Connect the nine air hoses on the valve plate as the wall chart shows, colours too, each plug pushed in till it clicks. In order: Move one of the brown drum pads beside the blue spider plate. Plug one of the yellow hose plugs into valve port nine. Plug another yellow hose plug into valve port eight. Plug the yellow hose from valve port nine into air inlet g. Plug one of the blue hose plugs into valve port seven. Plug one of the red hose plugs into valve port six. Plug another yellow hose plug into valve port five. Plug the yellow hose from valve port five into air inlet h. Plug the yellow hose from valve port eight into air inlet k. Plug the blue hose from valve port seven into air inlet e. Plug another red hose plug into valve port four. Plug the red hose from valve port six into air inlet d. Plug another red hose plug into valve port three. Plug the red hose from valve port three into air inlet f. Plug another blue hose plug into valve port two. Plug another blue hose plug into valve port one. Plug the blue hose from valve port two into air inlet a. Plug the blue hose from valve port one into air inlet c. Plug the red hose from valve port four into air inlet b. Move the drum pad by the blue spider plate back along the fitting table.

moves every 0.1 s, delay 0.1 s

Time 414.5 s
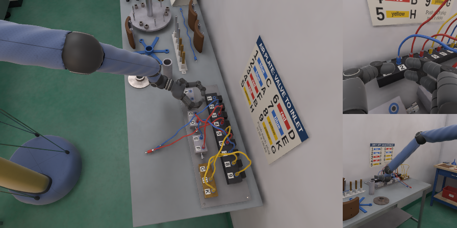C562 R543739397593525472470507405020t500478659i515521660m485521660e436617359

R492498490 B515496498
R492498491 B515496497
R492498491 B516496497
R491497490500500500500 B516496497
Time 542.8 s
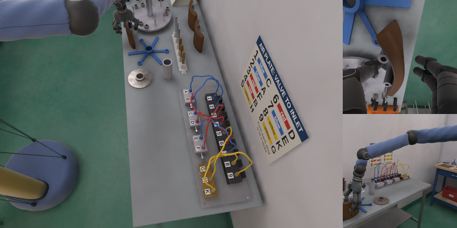C562 R432739526495596529401500485072t500450677i515544678m485544678e426617399

Rt500505500i500496500m500497500
Ri500498500
Rt500502500i500499500m500501500
Rt500504500i500495500m500496500
Rt500512500i500488500m500488500
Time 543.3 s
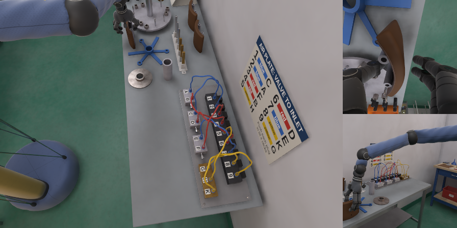C562 R432739526495596529401500485062t500455677i515539678m485540678e426618399

Rt500512500i500488500m500488500
Rt500512500i500495500m500490500
Rt500506500i500496500m500495500
Rt500505500
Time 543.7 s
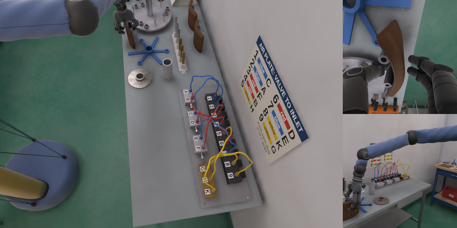C562 R432739526495596529401500485038t500468677i515528678m485528678e426618399

Rt500505498i500494499m500496499
Rt500502500i500499500m500499500
Rt500505499i500496499m500496499
Rt500501501i500497501m500498501
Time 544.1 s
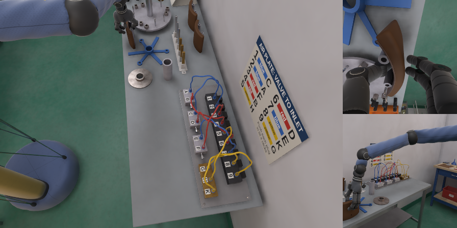C562 R432739526495596529401500485028t500474676i515524678m485524678e426618399

Rt500509500i500490500m500491500
Rt500507498i500495499m500495499
Rt500519493i500486495m500486495
Rt500500501i500499500m500496500
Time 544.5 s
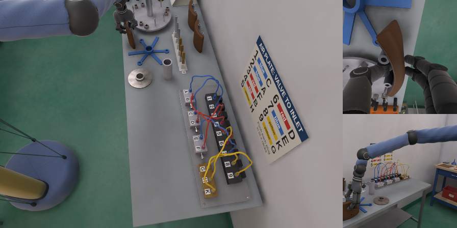C562 R432739526495596529401500485016t500480676i515518678m485518678e426618399

Rt500507498i500492498m500494498
Rt500517493i500484494m500486495
Rt500526487i500478491m500480491
Rt500524488i500480491
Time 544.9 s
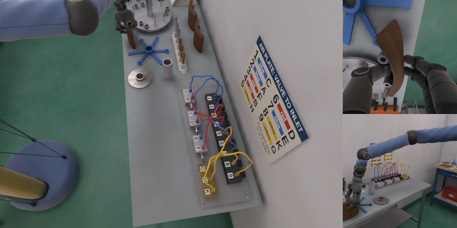C562 R432739526495596529401500485012t500482676i515516678m485516677e426618399

Rt500524488i500479491m500480492
hold
Ri500480492
Rm500481492
hold
Rt500523489
hold
R498497499
R498496499
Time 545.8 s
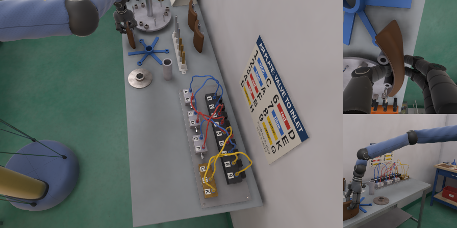C562 R432739526495596529401500485010t500483675i515516677m485516677e426618399

R499496499t500522489i500481492m500482492
Rm500482493
Rt500522490
hold
R499496499
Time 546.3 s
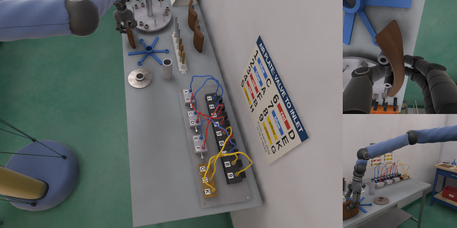C562 R432739526495596529401500485010t500483675i515516678m485516677e426617398

R499494499
R499490499
R498485499t500521490i500482493m500483493
R498481498
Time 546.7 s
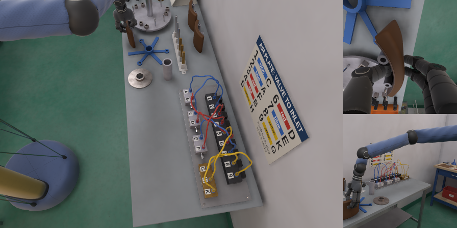C562 R432736526495596529401500485011t500483675i515516678m485516677e427617398

R499478499e500493502
R499479499e500492503
R499481499
R499486499
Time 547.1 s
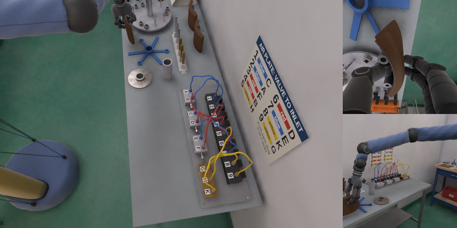C562 R432729526495596529401500485011t500483675i515516678m485516677e428613397

hold
R498497499
hold
hold
R500491487
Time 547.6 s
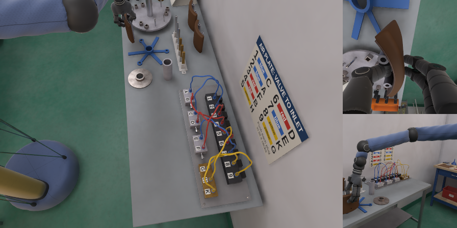C562 R432726526495596529401500485011t500483675i515516678m485516677e428612396

R502485475t500520491i500483493m500484494
R504486465
R503491461m500484493
R504494457
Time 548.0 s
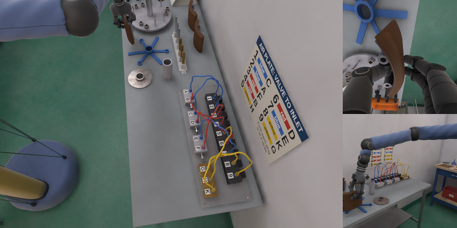C562 R433722514496596529401500485011t500483675i515516678m485516677e432608382

R504494456
R505495454
R506496453
R507496451
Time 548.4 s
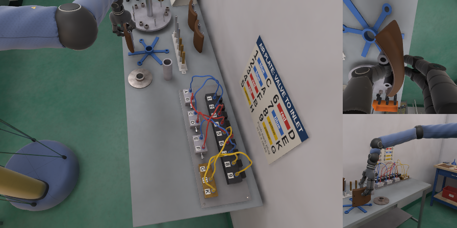C562 R435721498496596529401500486011t500483675i515516678m485516677e434604369

R508496449
R509496449
R509497449
R509497449
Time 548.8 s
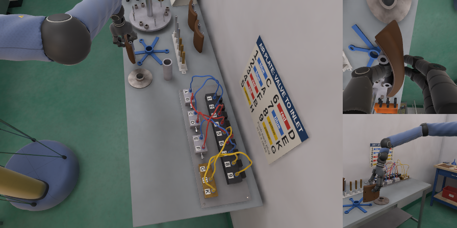C562 R439720476496596529401500486011t500483675i515516678m485516677e435597349

R510497448e497485462
R510497448
R510497449
R511498448
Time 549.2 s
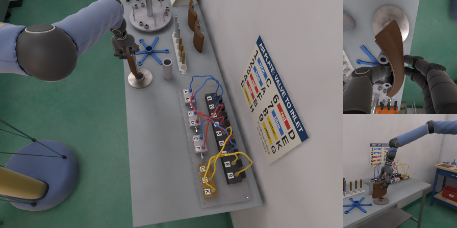C562 R444720453496596529401500485011t500483675i515516678m485516677e432589331

R512497449
R512498449e490486468
R512499450
R513499450
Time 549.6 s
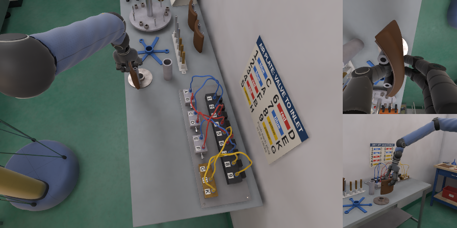C562 R449720431496596529401500485011t500483675i515516678m485516677e428581315

R514499450
R515499451e489488476
R515500451e489490478
R515500452e490489482
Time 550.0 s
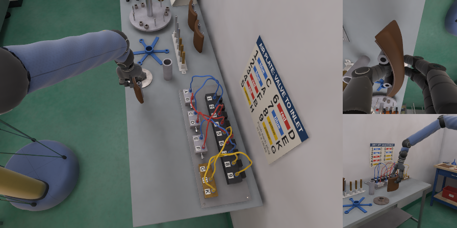C562 R456721406496596529401500485011t500483675i515516678m485516677e421572299

R515500453e491491484
R516500454e491493484
R515501454
R515501455
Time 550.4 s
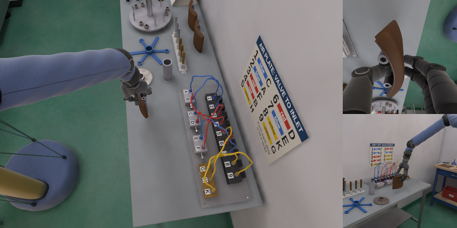C562 R463722388496596529401500485011t500483675i515516678m485516677e417568293

R516501456
R514502456e495498492
R514502457e496500493
R513502460e497502494
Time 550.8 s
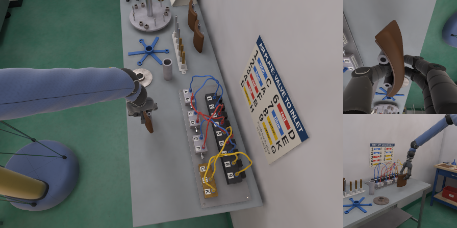C562 R470723368496596529401500485011t500483675i515516678m485516677e413564287

R513502460
R511503463
R509505466
R507507471
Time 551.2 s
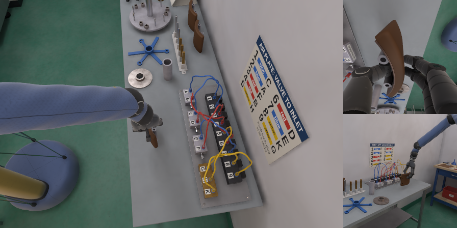C562 R476725350495596529401500485011t500483675i515516678m485516677e410563283

R505509477
R503511486
R501513494
R499511499
